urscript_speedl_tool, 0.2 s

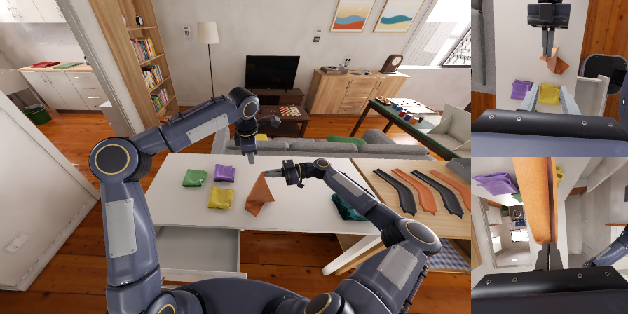R 143 522 474, -98 20 5, -5 0 -100, 2. L 60 385 441, 18 97 17, -4 18 -98, 40. Base. Camera 1596, 0 66 75, 100 0 0

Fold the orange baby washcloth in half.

speedl(in_tool([-0.030, -0.005, -0.068, 0.01, 0.26, -0.03]), a=5) # right
rq_move(255) # right
speedl(in_tool([-0.014, -0.002, -0.001, 0.00, 0.10, -0.03]), a=5) # left
rq_move(163) # left
set_base([0.000, 0.000, 0.00])
